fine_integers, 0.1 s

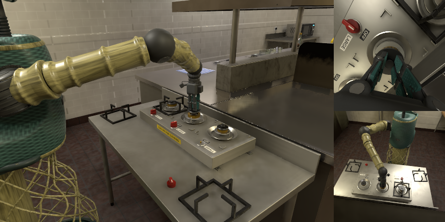R 874 44 982, 1 0 -100, 80 60 0, 22. Base. Camera 326 -1075 1475, 30 87 -38, 94 -33 -3
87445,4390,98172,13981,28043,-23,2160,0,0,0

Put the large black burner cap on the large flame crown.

87403,4442,97793,13981,28044,-18,955,4,0,4
